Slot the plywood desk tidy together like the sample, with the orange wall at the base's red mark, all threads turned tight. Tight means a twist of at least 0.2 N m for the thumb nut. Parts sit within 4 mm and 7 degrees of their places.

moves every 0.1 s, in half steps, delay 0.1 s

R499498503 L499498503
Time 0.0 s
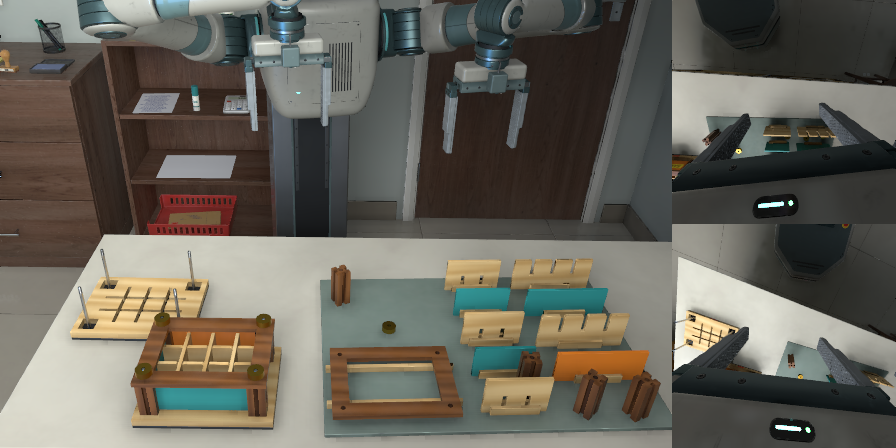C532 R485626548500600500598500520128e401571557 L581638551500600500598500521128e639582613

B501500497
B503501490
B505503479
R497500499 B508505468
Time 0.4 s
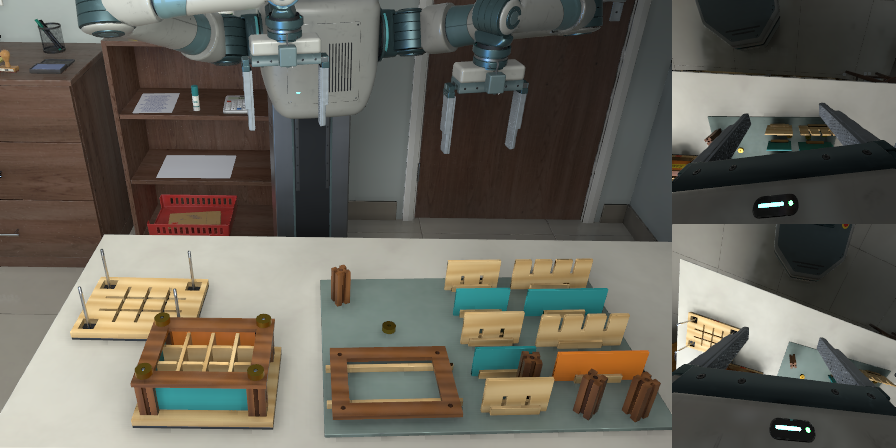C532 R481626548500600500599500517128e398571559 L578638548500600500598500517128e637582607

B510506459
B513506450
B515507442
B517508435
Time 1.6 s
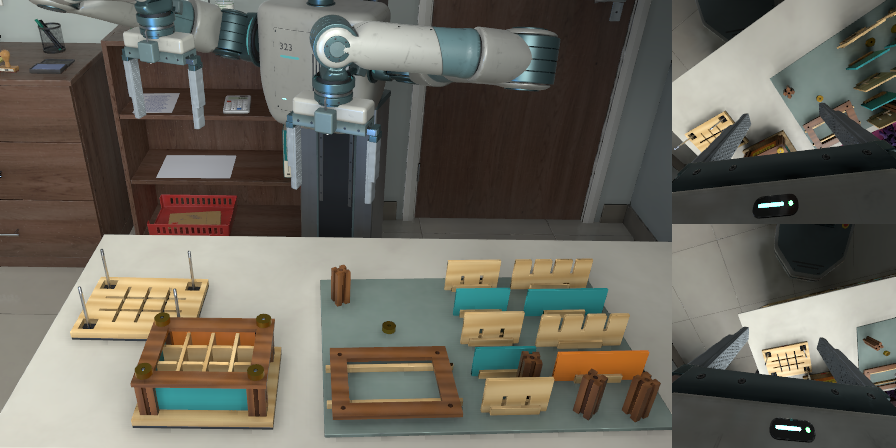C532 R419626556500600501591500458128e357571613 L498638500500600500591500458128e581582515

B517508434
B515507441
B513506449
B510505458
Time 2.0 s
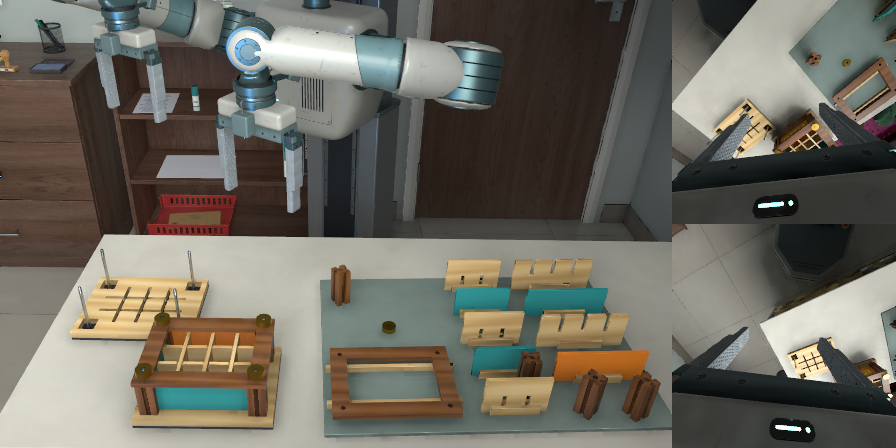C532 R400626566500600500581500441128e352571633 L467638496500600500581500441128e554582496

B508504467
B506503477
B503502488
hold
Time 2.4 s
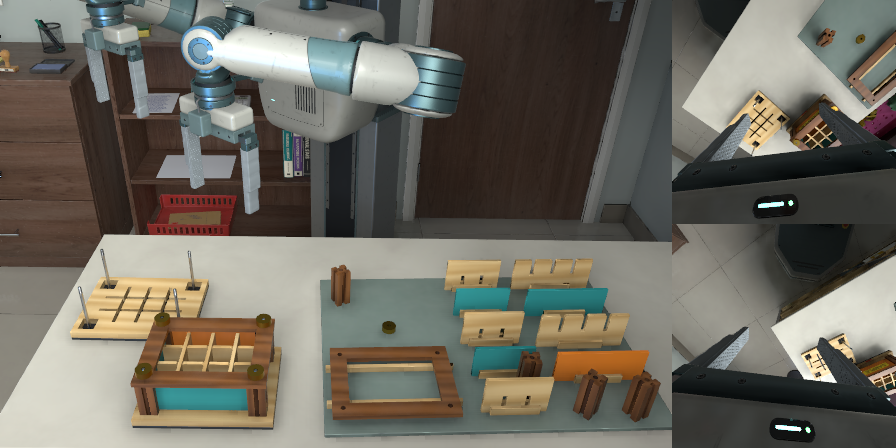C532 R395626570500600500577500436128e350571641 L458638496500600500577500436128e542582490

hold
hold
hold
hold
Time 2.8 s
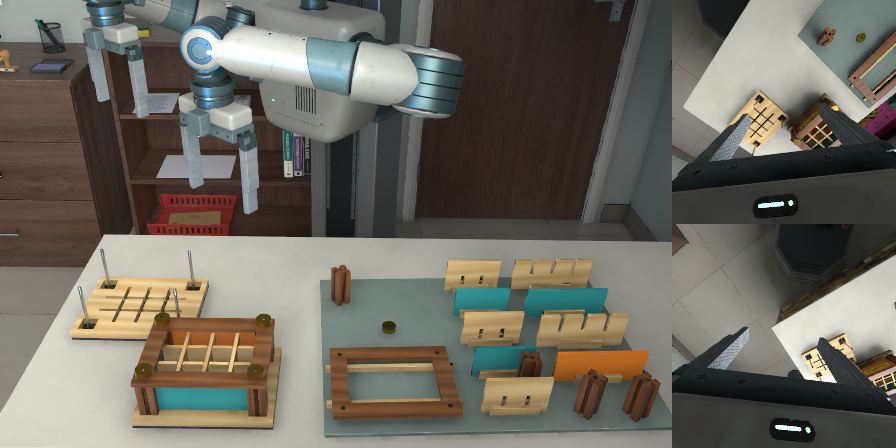C532 R396626570500600500577500436128e350571641 L458638497500600500577500437128e542582490

R487498524 L525504492500492500500
R475498551 L553508484500482500500
R457498583 L588514472500470500500
R446498603e470526608 L606516466500462500460
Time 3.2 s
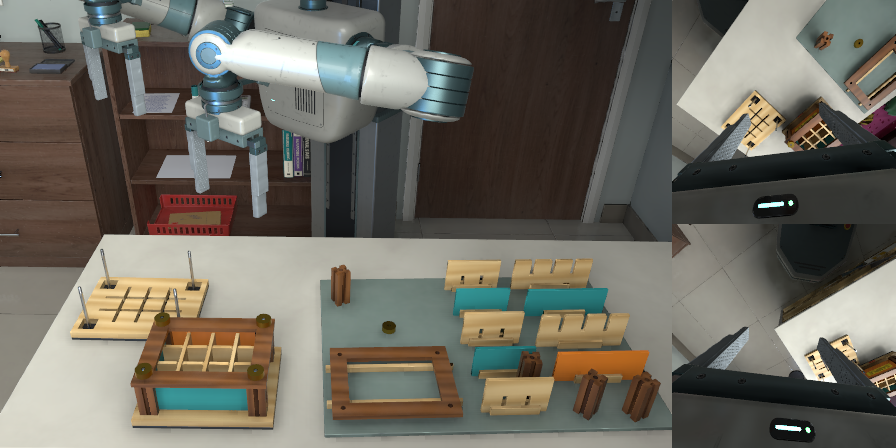C532 R392626577500600500577500436128e348573649 L466640494500600500583500444128e550584490

R438498613e473526622 L614518461500456500460
R440498609e480528617 L613518459500454500460
R451500589e487526594 L610518461499454498460
R466500563 L605520462499454498463
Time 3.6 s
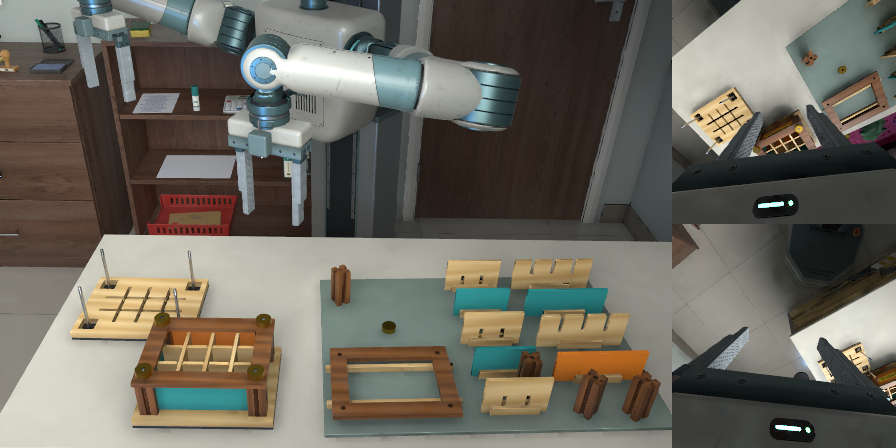C532 R381626597501600499577499436128e344577670 L488644485500600500596500472046e570589493

R481498535 L599518463499454498500
R493498516 L597518464500454500500
L596516465500454500500e575522531
L597516467500454500500
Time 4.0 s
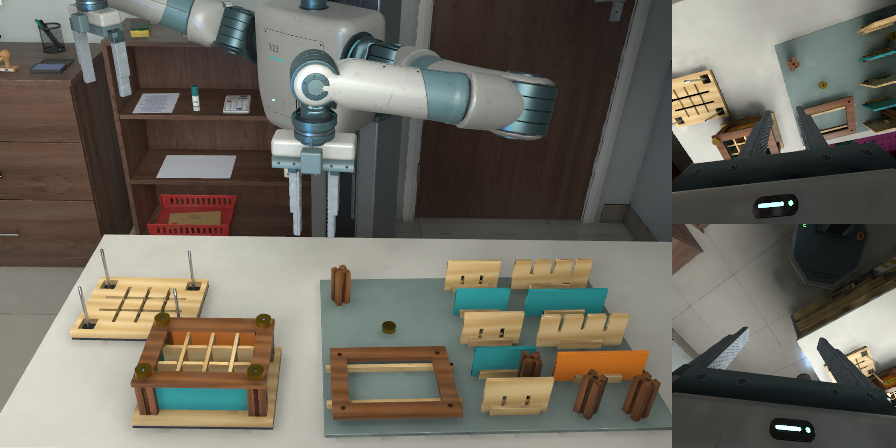C532 R379626600500600500577500436128e344579675 L503647479500600500600500497046e585595498

L593514469499454498500
L592516470499454498500
L588516467499454498500
L589516469500454500500
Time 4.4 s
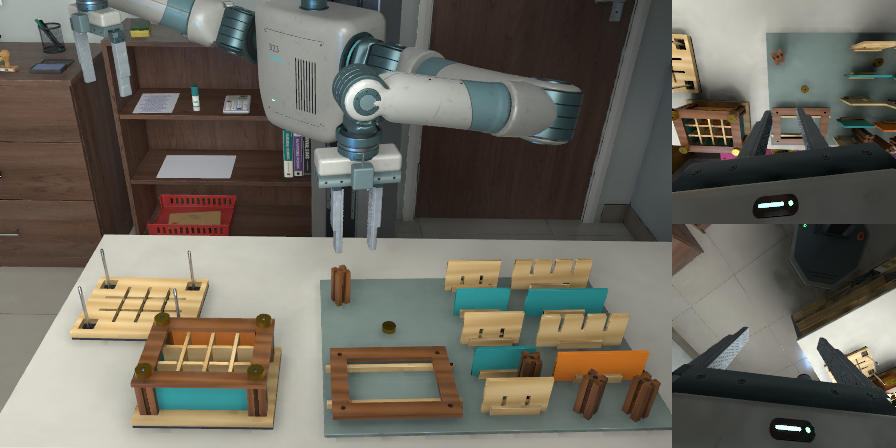C532 R379626600500600500577500436128e344579674 L519650473500600500597500525046e597599504

L589514469500454500500
L589514469500454500500
L589514469499454498500
L591514468499454498500
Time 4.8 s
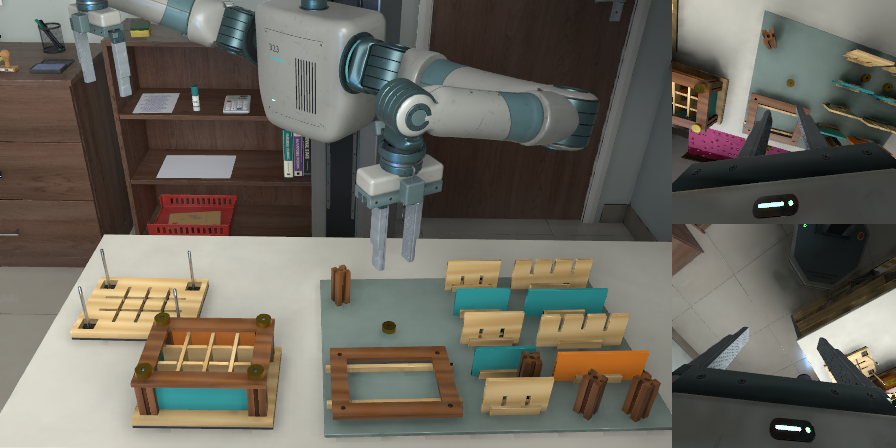C532 R379626600500600500577500436128e344579674 L535653467499600500586500552046e606604511

L591514468499454498500
L591514468499456498500
L589514469499456498500
L591516468499454498500
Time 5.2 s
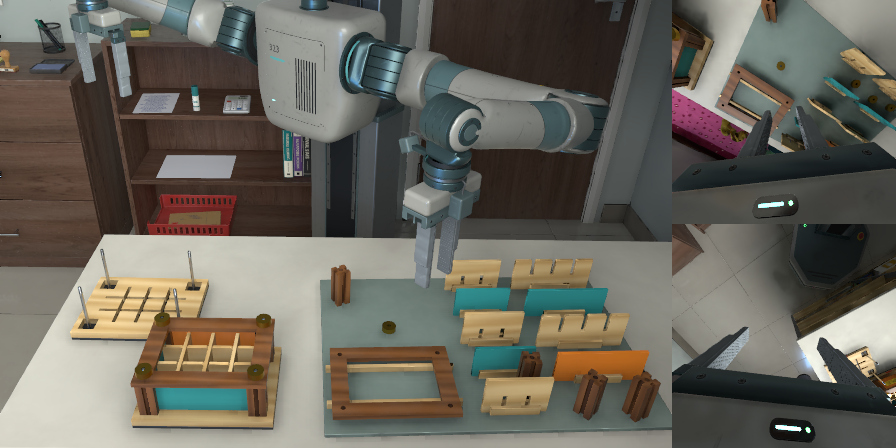C532 R379626600500600500577500436128e344579674 L553656460500600500565500576046e613608516

L593516469500454500500
L597516467500454500500
L599516466499454498500
L600516465499454498500
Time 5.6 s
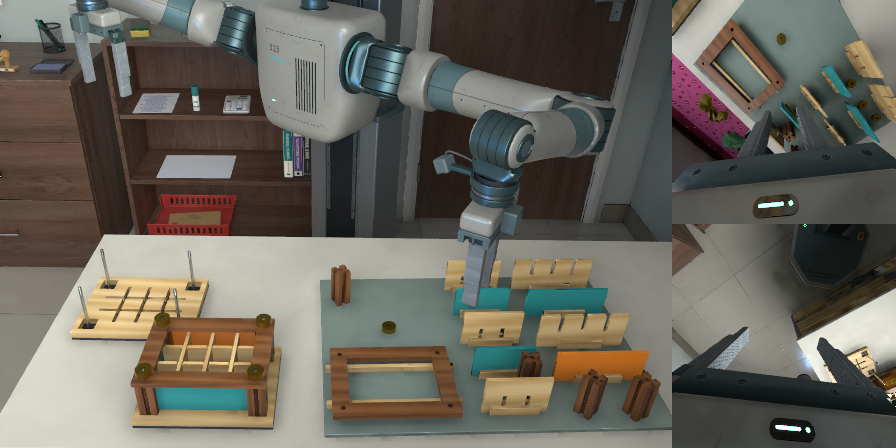C532 R379626600500600500577500436128e344579674 L568659455499600501545499590046e618611521

L604516463499454498500
L605518462497454499500
L612522460497454499500
L618524459499454498500
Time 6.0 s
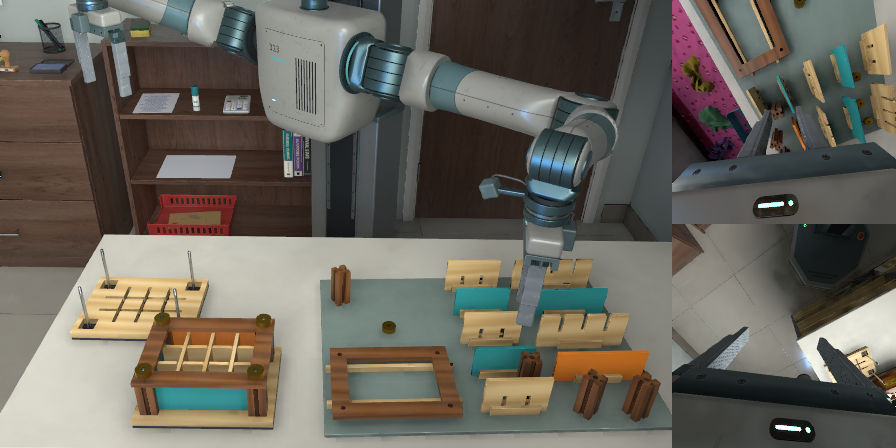C532 R379626600500600500577500436128e344579674 L590664446499600501514500599046e620612524

L619526458499456498500
L619528458499456498500
L612526460499456498500
L602526464498456497500
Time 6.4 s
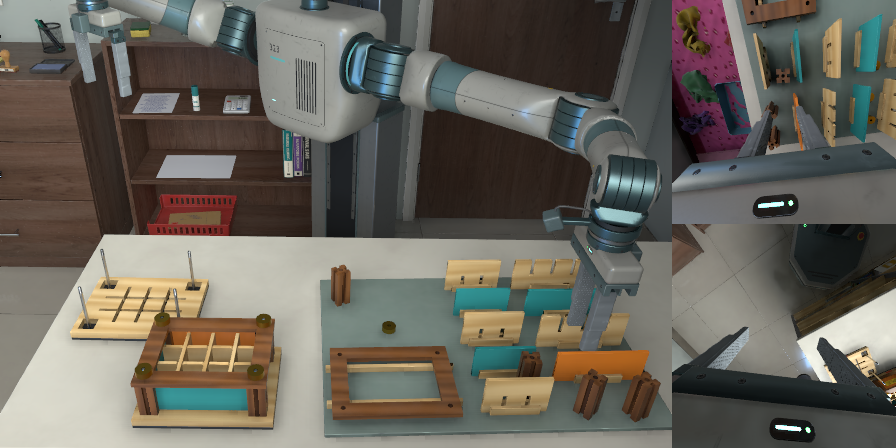C532 R379626600500600500577500436128e344579674 L608668440499600501489499599046e619612523

L596524465498456497500
L591526468498456497500
L577520472499464498500
L557516479499474498500
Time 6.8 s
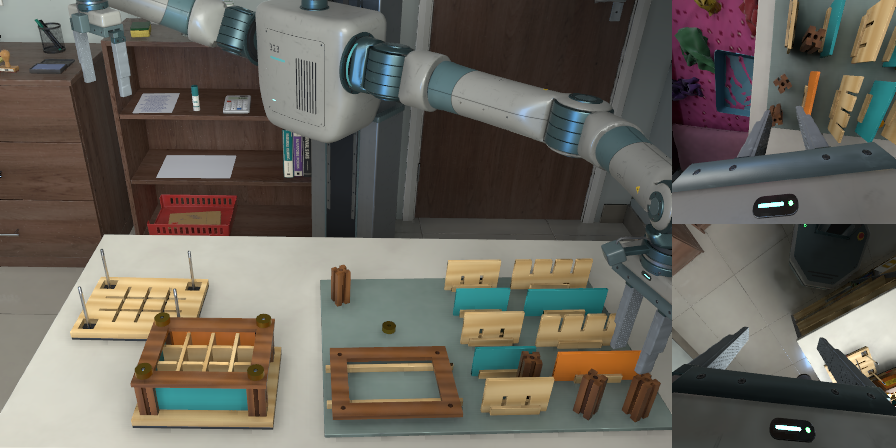C532 R379626600500600500577500436128e344579674 L625673434499600501464499593046e614611517

L532508487
hold
hold
L499496503497500499500
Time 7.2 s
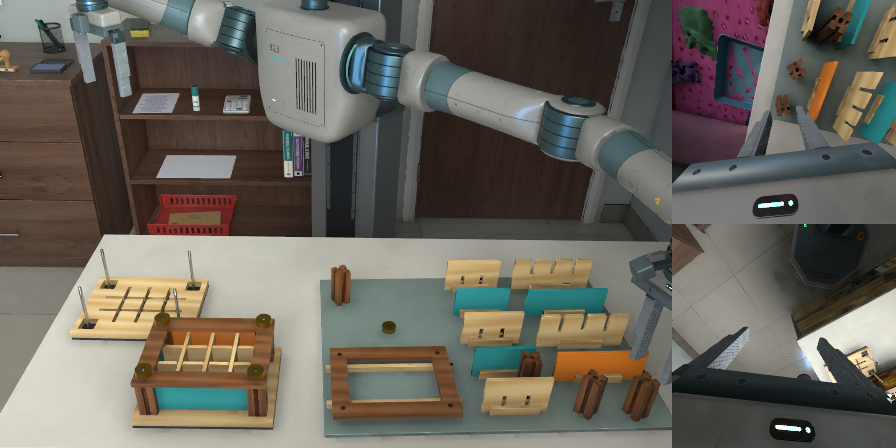C532 R379626600500600500577500436128e344579674 L629675432500600501459499591046e611610515

hold
hold
hold
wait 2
R500498504 L499494503
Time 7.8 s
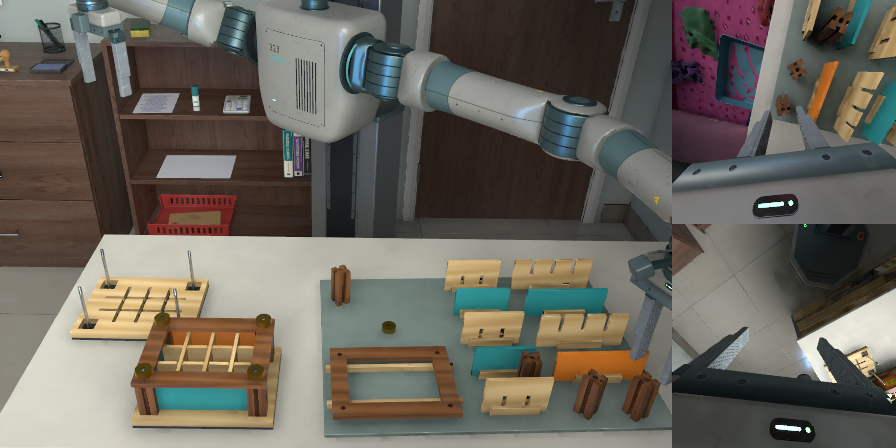C532 R379626600500600500577500436128e344579674 L629675432500600500458500591046e612611515

R499498505 L498494504
R499498505
hold
hold
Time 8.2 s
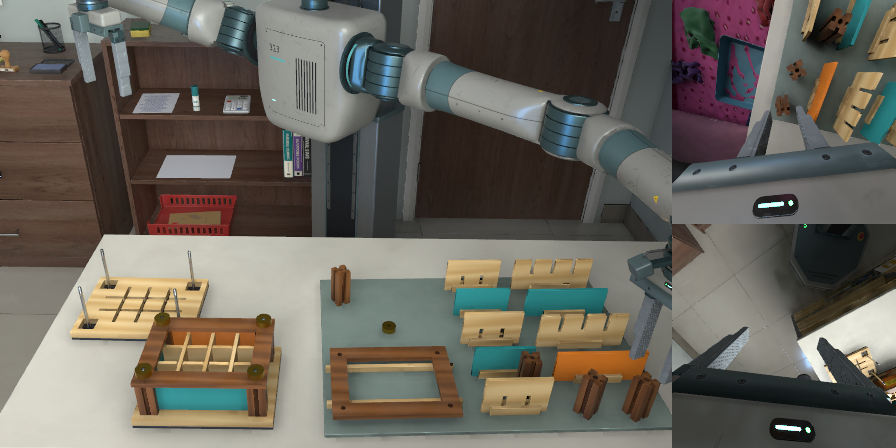C532 R379626600500600500577500436128e344579675 L629674432500600500459500591046e612611516

L500516500
L500534500502500499500
L500552500
L498558501
L499562503
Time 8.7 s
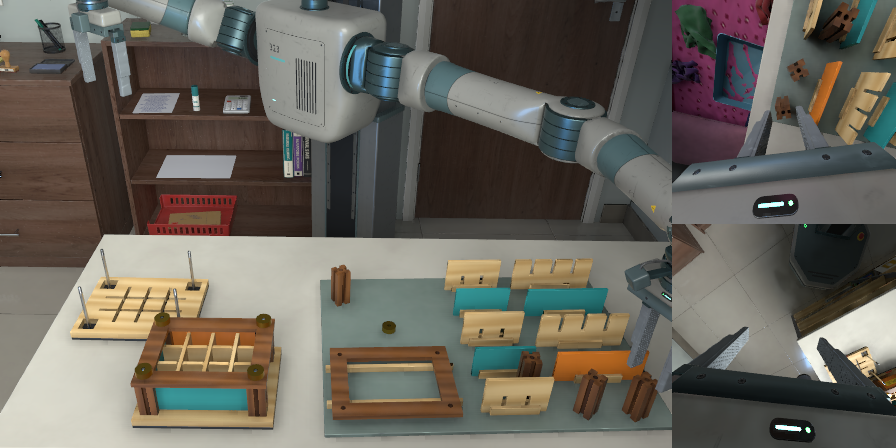C532 R379626600500600500577500436128e344579675 L629681431500600501459499591046e611612514

L499560503
L499554503
L498544501
L499528503
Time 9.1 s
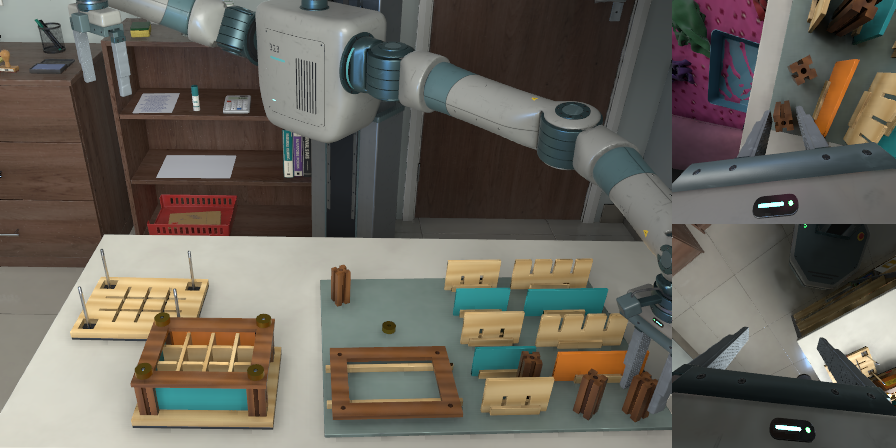C532 R379626600500600500577500436128e344579675 L629692431500600501459499591046e610614513

hold
hold
L499496503498500501460
L499496503500500500460
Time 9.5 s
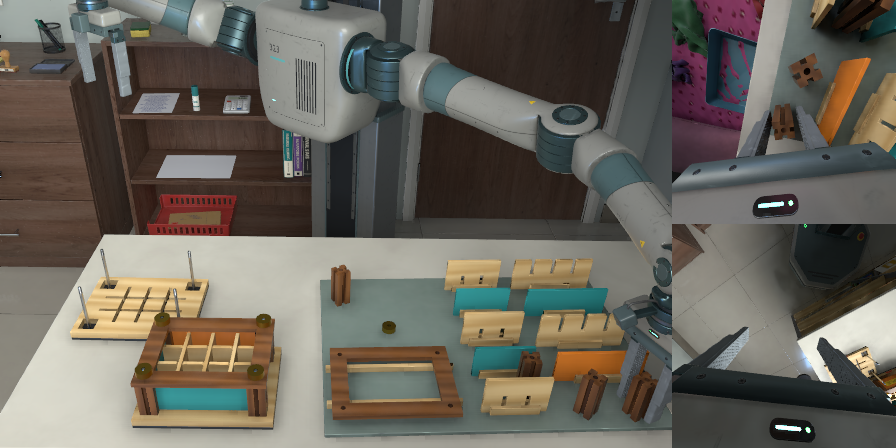C532 R379626600500600500577500436128e344579675 L629695431500600501459499591045e610615513

L499496503500500500469
hold
hold
hold
L499470503
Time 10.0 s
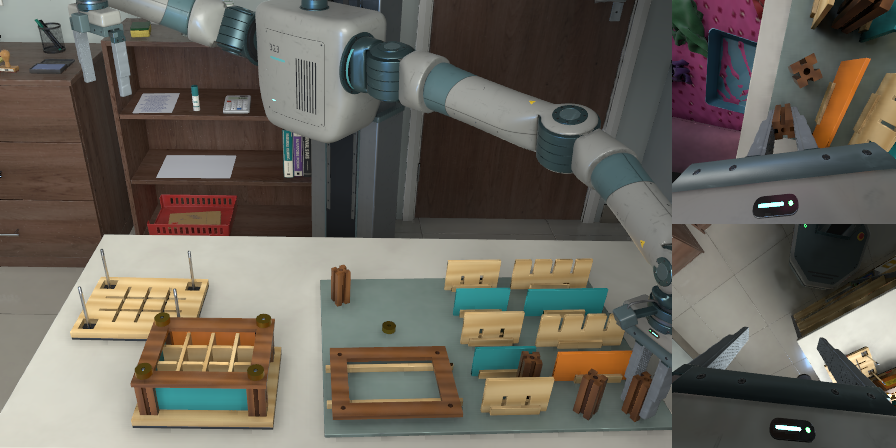C532 R379626600500600500577500436128e344579675 L629695431500600501459499591028e610615513

L499440503
L493404504
L483382506
L461374510
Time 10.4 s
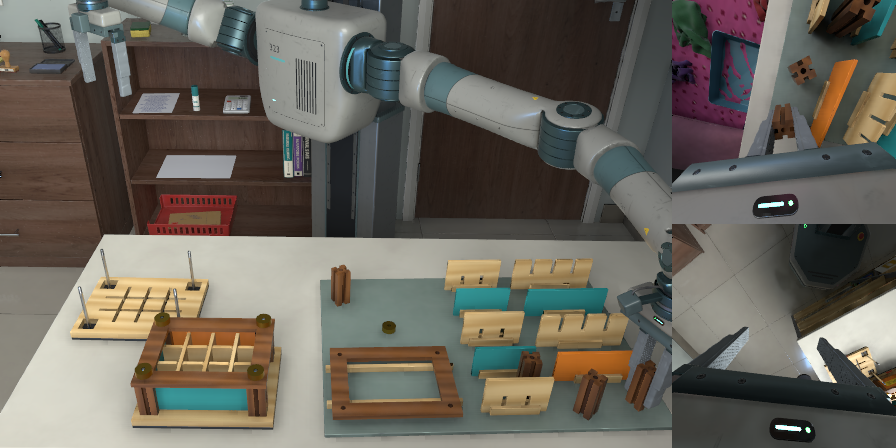C532 R379626600500600500577500436128e344579675 L628684431500600500458500591028e612612515

L441380515500502500500
L418396519500508500500
L401414523500516500500
L385434526502522499500
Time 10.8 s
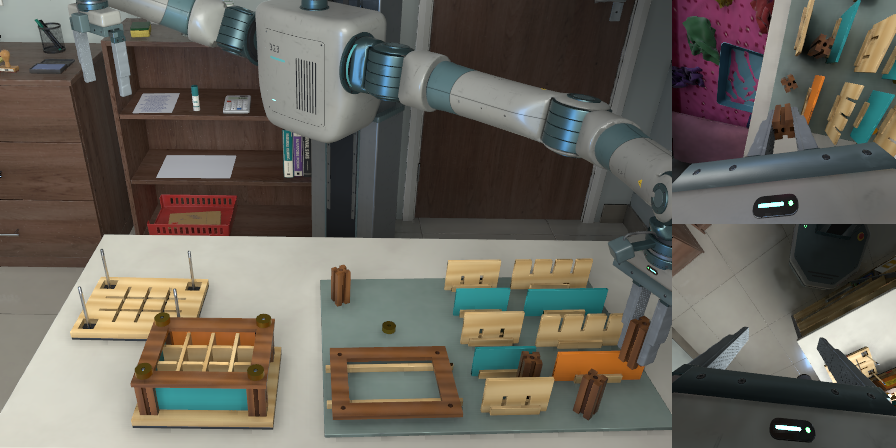C532 R379626600500600500577500436128e344579675 L617664434500600500461500592028e615610518

L375452529503528501500
L369470531501530502500
L367482532501532502500
L364492531501532502500
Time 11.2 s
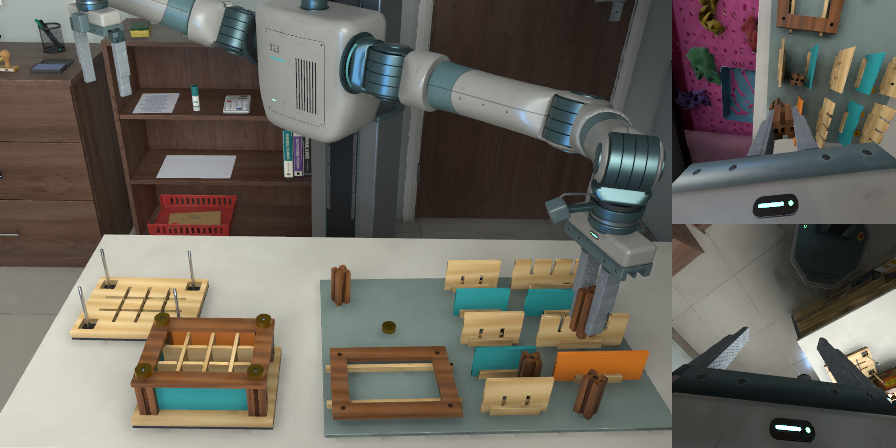C532 R379626600500600501577500436128e344579675 L593656439501600500479501598028e615609518

L363496529501532502500
L363500529502534503500
L362500530502534503500e465490470
L364500531501536502500e459486467
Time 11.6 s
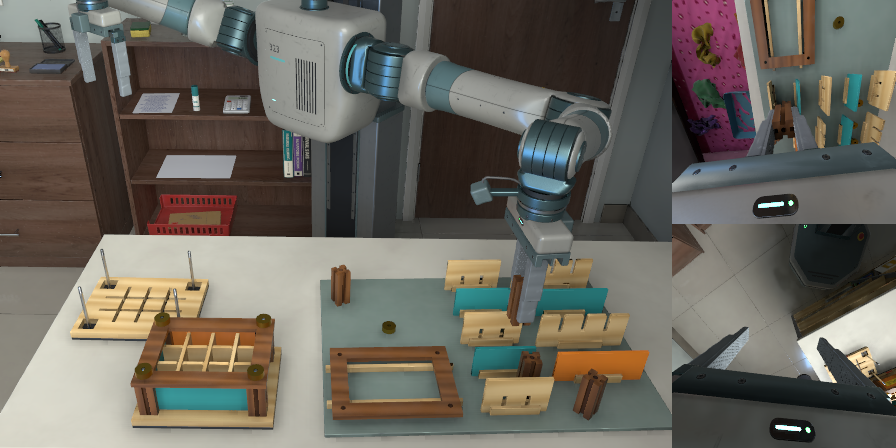C532 R379626600500600500577500436128e344579675 L569656443501600500499500600028e611609514

L364498531501536502500
L366498530501536502500
L364498531501536502500
L366500530500538500500
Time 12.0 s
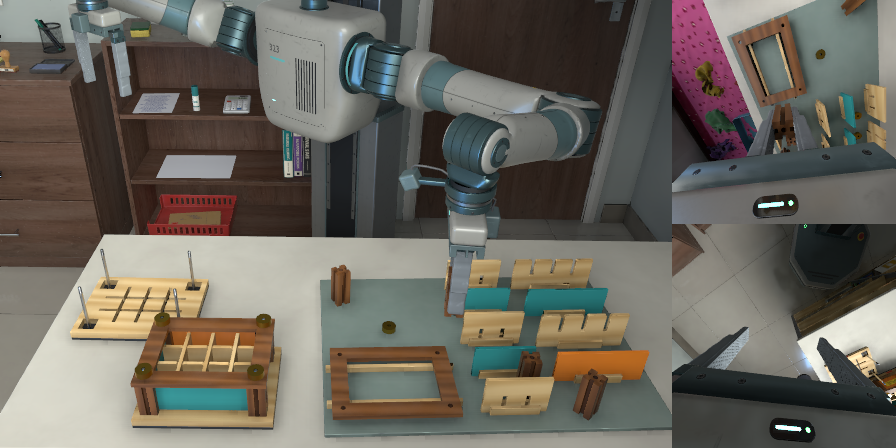C532 R379626600500600500577500436128e344579675 L548656448501600500519500598028e603606508

L366498530500538500500
L366498530501538502500e424484453
L366498530501538502500e421482455
L366496530501538502500e415480456
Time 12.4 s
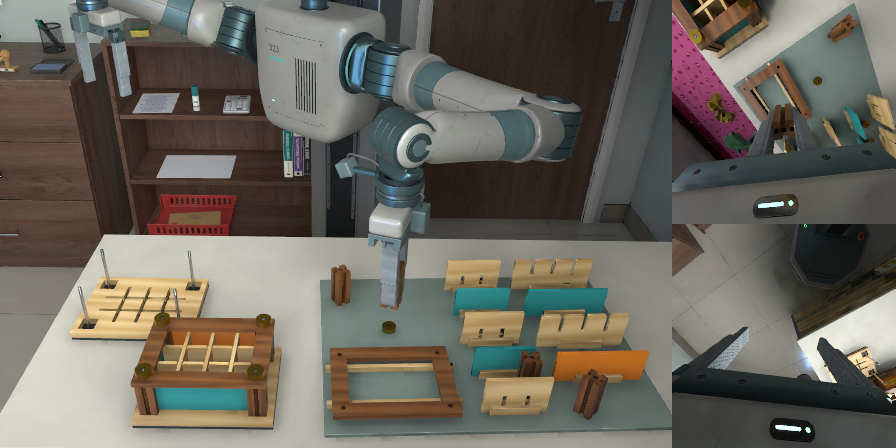C532 R379626600500600500577500436128e344579675 L521656453501600500544499590028e590604500

L367498532500538500500
L368498529500538500500
L366498530499540503500
L368498529499538503500
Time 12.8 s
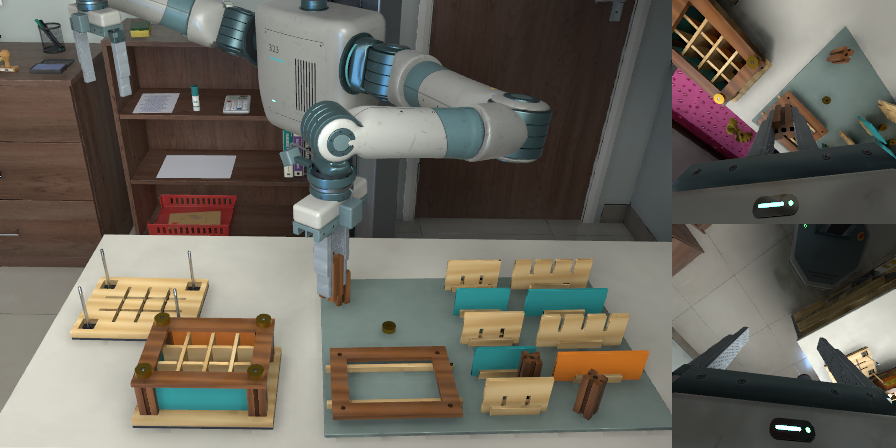C532 R379626600500600500577500436128e344579675 L497656458501600500564499577028e574601492

L368498529499538503500
L368498529500538500500
L368498529500538500500e380486480
L368498529500538500500
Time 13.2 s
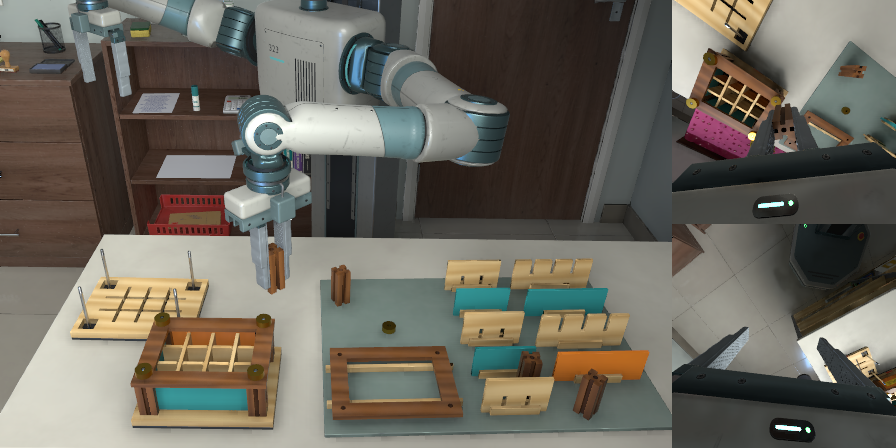C532 R379626600500600500577500436128e344579675 L473656463501600501580499560028e554600488

L368498529498536501500
L368498529498536501500
L368498529498534501500
L368498529499534503500
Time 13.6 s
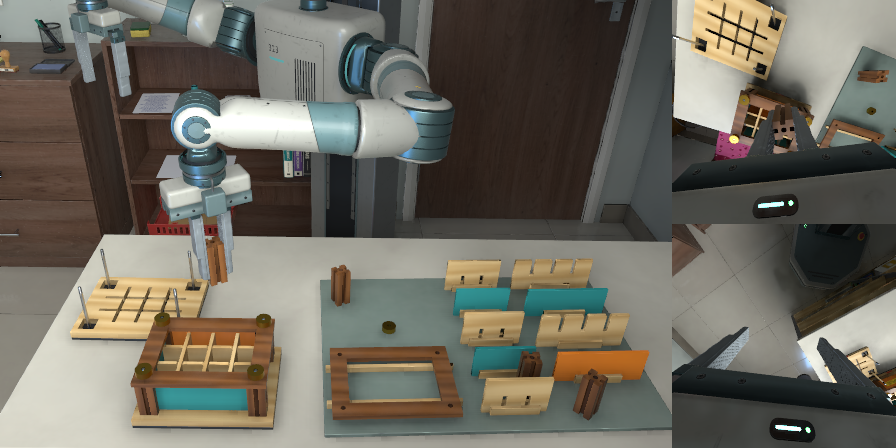C532 R379626600500600500577500436128e344579675 L450656468501600500591499541028e532598487

L368500529499534503500
L370498528499532503500
L370498528498532501500
L371498530498530501500
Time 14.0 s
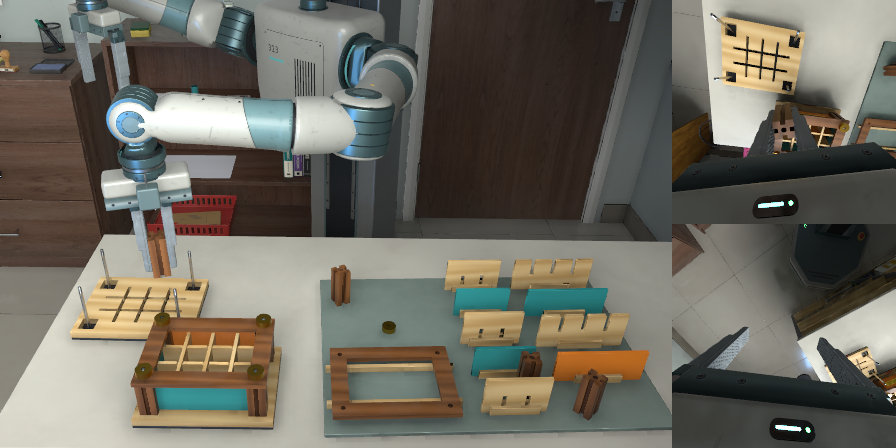C532 R379626600500600500577500436128e344579675 L426656473501600500598499521028e508598491

L371500530498530501500
L372500529498526501500
L379498525498524501500
L405498521498518501500
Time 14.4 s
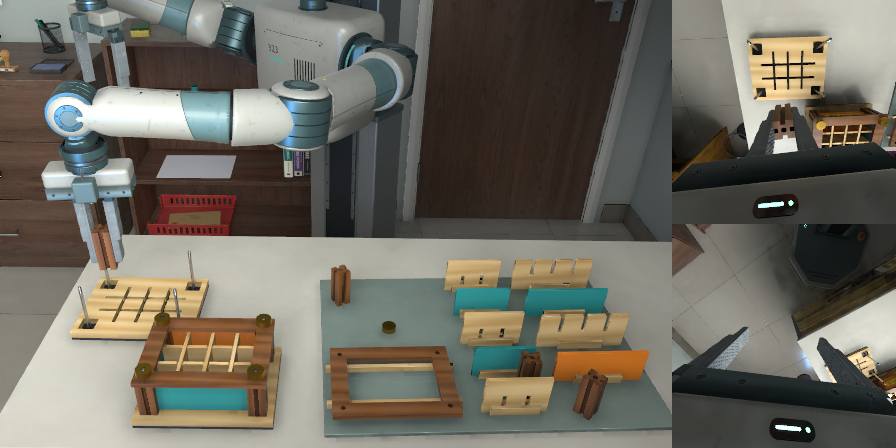C532 R379626601500600500577500436128e344579675 L403657478501600501600499504028e484598502

L434498515498514501500
L469498507
L489498502
hold
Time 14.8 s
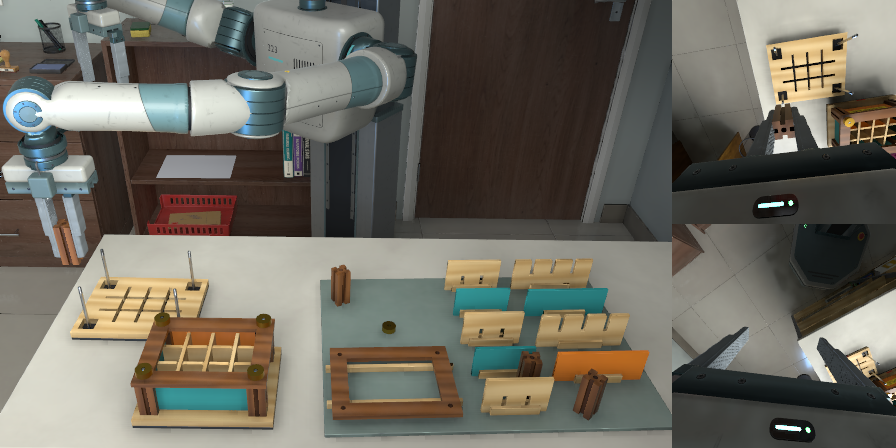C532 R379626601500600500577500436128e344579675 L394657480501600500600499498028e473598509

hold
hold
hold
hold
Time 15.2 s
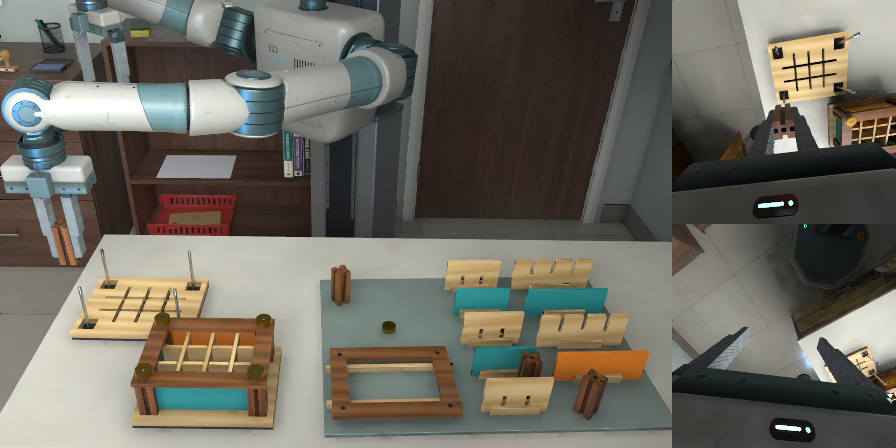C532 R379626601500600500577500436128e344579675 L393657480501600500600499498028e473598509

L507498500
L509498499
hold
hold
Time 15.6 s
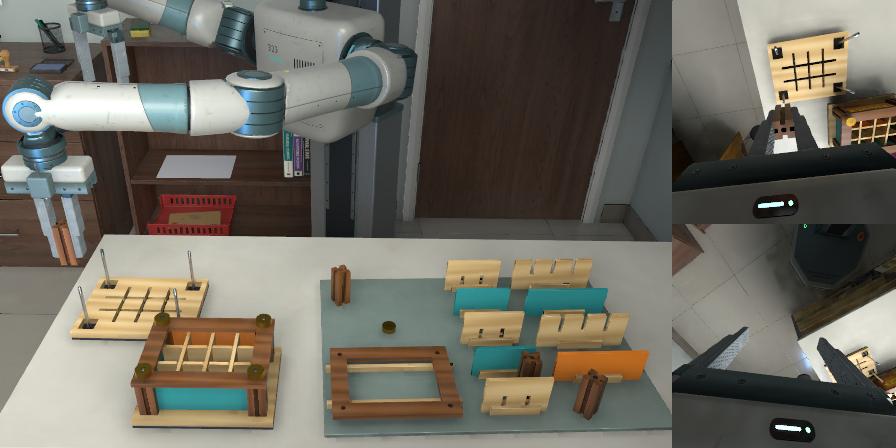C532 R379626601500600500577500436128e344579675 L394657480501600500600499498028e474598508

hold
L504516502499500503500
L504534502
L504554502
L503558501
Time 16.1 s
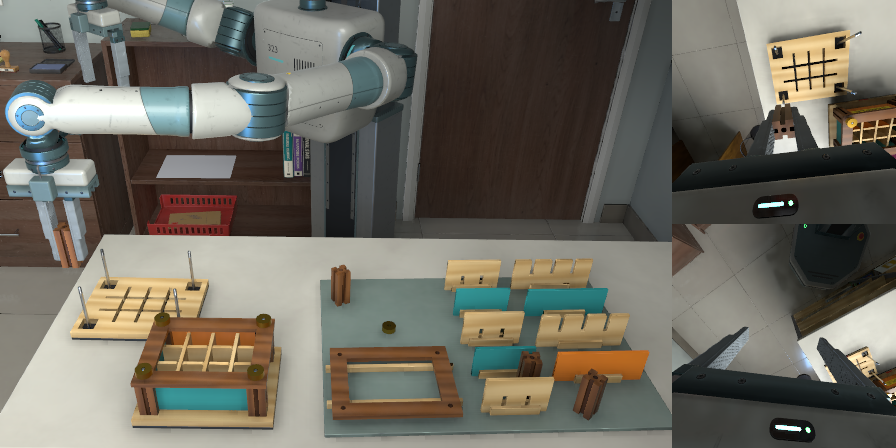C532 R379626601500600500577500436128e344579675 L394661480500600499600500498028e475601507

L503554501
L503540501
L504526502
L504518502
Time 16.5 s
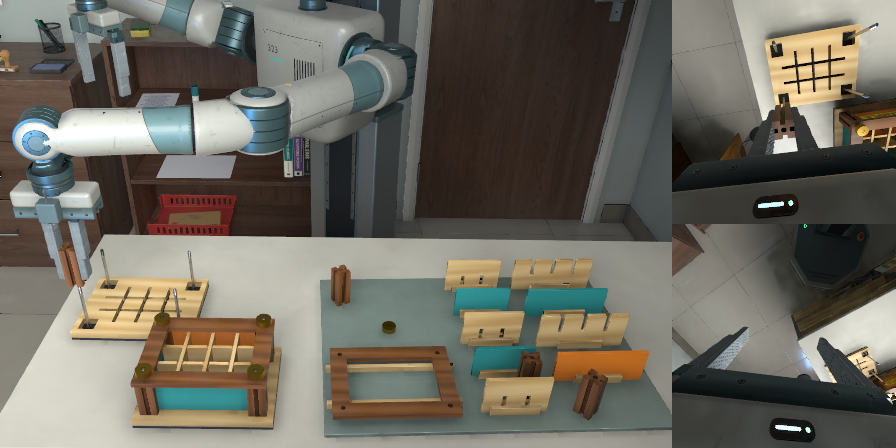C532 R379626601500600500577500436128e344579675 L394670480500600500600500498028e476606506

L504514500
L504514500
L503514501
L503514501
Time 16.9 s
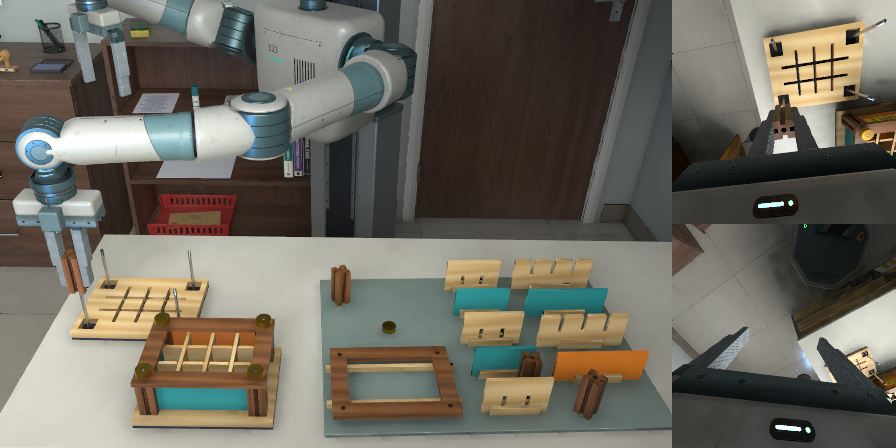C532 R379626601500600500577500436128e344579675 L394673480500600500600500498028e476608506

L504514502
L504512502
hold
L503502501
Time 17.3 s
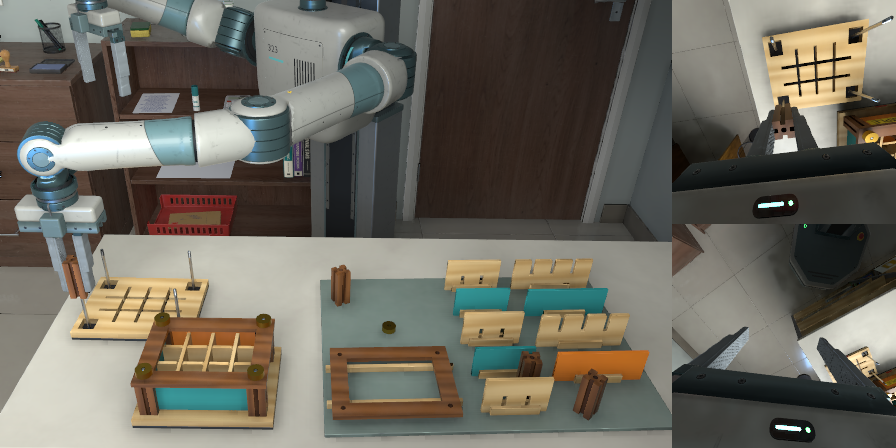C532 R379626601500600500577500436128e344579675 L394676480500600500600500498028e476609505

hold
hold
hold
L503518501
L503540501
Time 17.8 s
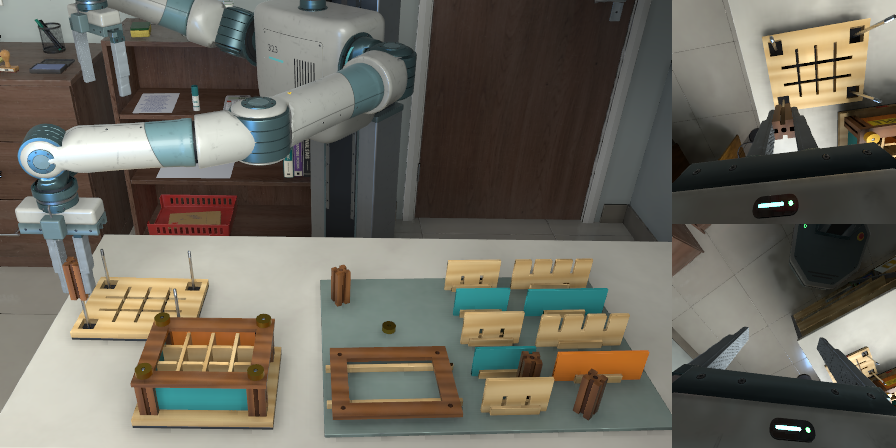C532 R379626601500600500577500436128e344579675 L394678480500600500600500498028e476609506

L503560501
L503566501
L504560502
L504548502498500501500
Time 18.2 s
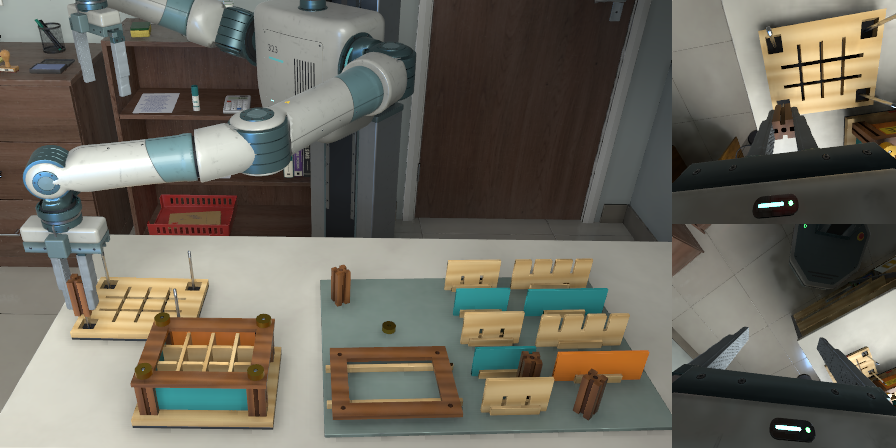C532 R379626601500600500577500436128e344579675 L394688480500600500600500498028e476616506

L503530501
L504516500
L503508501
L503506501
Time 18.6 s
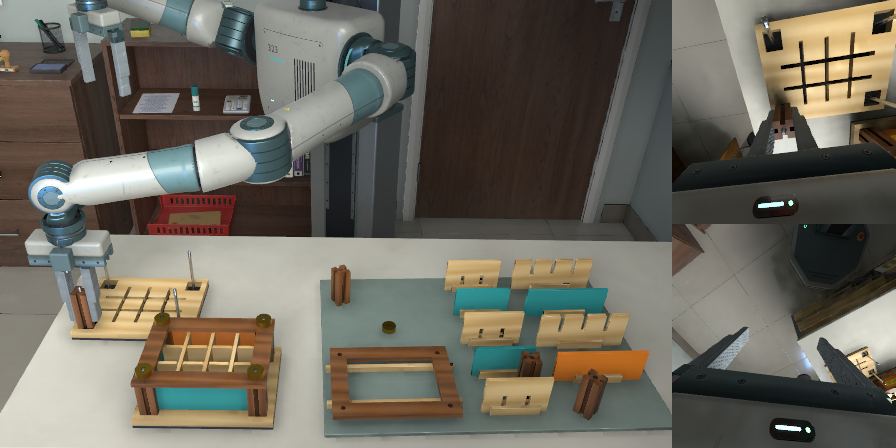C532 R379626601500600500577500436128e344579675 L394692480500600499600500498028e476618506

L503504501
hold
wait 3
L504502502
L504508502
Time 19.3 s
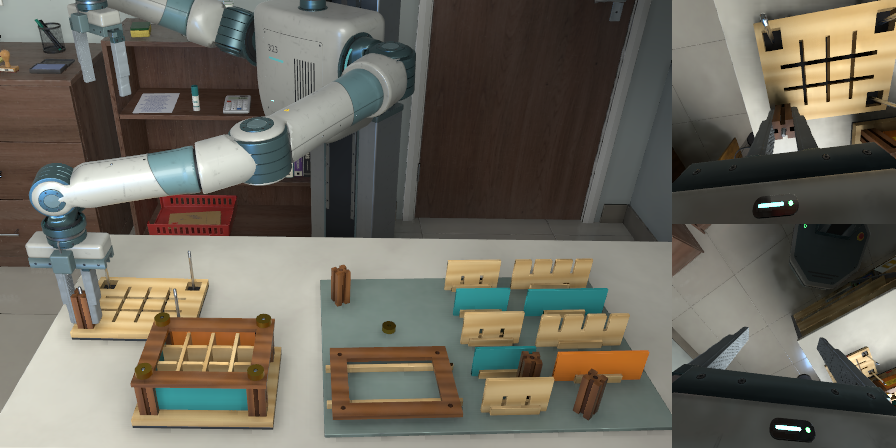C532 R379626601500600500577500436128e344579675 L394693480500600499600500498028e476619506

L503512501
L503510501
hold
hold
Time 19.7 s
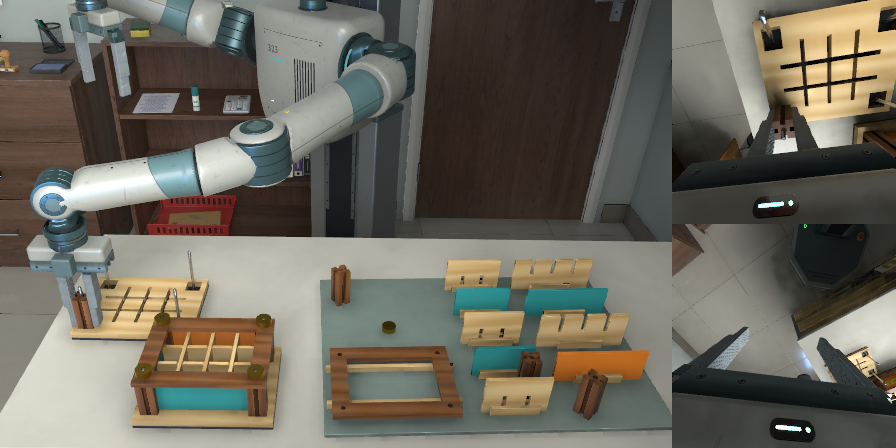C532 R379626601500600500577500436128e344579675 L394695480500600499600500498028e476620506

L503498501500500500510
L503498501500500500509
hold
hold
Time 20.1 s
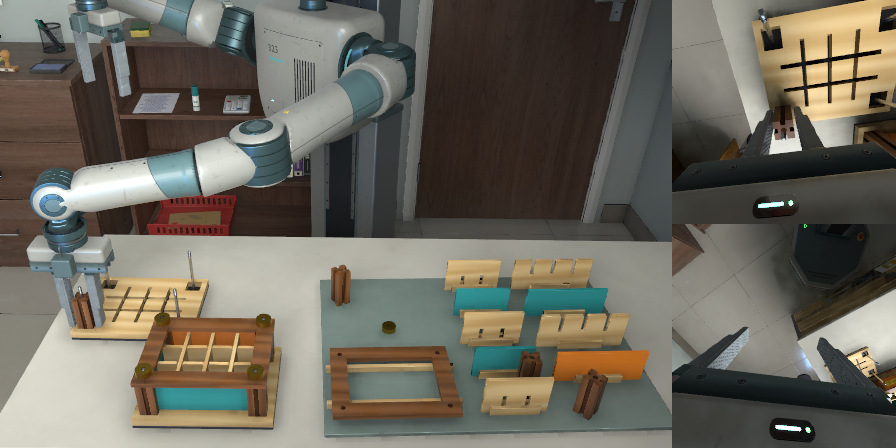C532 R379626601500600500577500436128e344579675 L394695480500600499600500498037e475620506

L504494502
L504472502
L503442501
L503406501
L509388499
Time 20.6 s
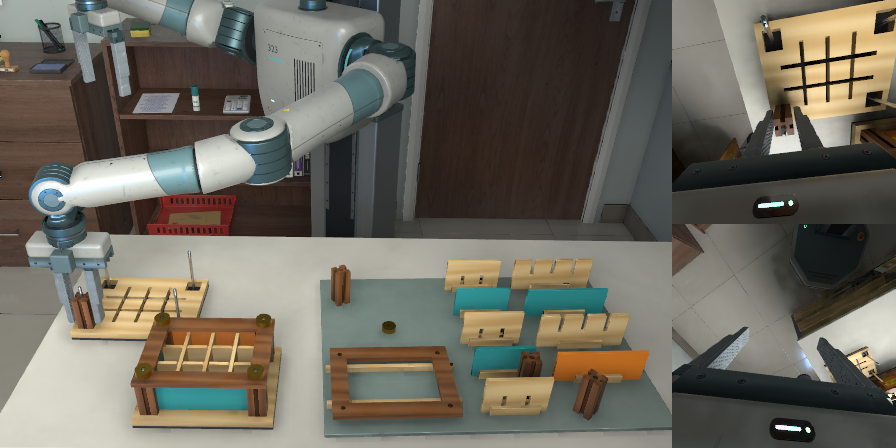C532 R379626600500600500577500436128e344579675 L394690480500600499600500498037e476615506

L530390496
L559410490500498500500
L592446482502488499500
L615476474503478501509
